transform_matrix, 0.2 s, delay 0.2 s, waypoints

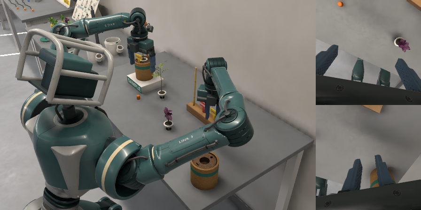R 469 -223 965, -1 0 -100, 35 -94 -1, 26. L 479 141 1064, 0 0 -100, 0 -100 0, 110. Base. Camera -340 -730 1675, 59 57 -57, 67 -74 -5
right matrix: 0.936 0.351 -0.013 0.469 0.351 -0.936 0.003 -0.223 -0.011 -0.008 -1.000 0.965; gripper: 0.026
left matrix: 1.000 0.000 0.001 0.479 0.000 -1.000 0.000 0.141 0.001 0.000 -1.000 1.064; gripper: 0.110
base: 0.000 0.000 0.000

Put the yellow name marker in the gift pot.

right matrix: 0.649 0.760 -0.003 0.534 0.760 -0.649 -0.002 -0.192 -0.004 -0.001 -1.000 0.958
left matrix: 1.000 0.000 0.000 0.479 0.000 -1.000 -0.001 0.141 0.000 0.001 -1.000 1.064
